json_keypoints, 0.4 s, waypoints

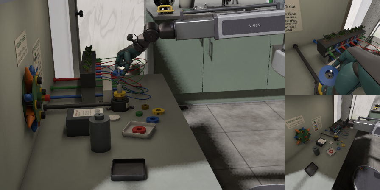R 789 -176 976, 37 22 -90, 46 -89 -3, 26, tips 15 14 122, 15 76 123, 7 32 75, -8 29 68, -17 30 59. Camera 907 1580 1486, -12 -94 -33, -99 13 -2
{"arm": {"points": [744.2, -203.1, 1084.6, 778.1, -156.2, 977.0, 799.3, -196.6, 975.8], "thumb": [15.0, 13.6, 122.2], "index": [14.8, 76.3, 123.0], "middle": [6.9, 32.2, 74.8], "ring": [-8.3, 28.6, 68.4], "little": [-16.8, 30.1, 58.9]}}

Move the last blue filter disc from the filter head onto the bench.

{"arm": {"points": [736.0, -188.9, 1128.9, 773.5, -148.6, 1021.2, 787.7, -175.5, 1020.4], "thumb": [16.2, 31.1, 118.9], "index": [17.2, 55.0, 119.9], "middle": [6.9, 32.2, 70.8], "ring": [-8.2, 28.6, 63.5], "little": [-15.9, 31.3, 56.5]}}
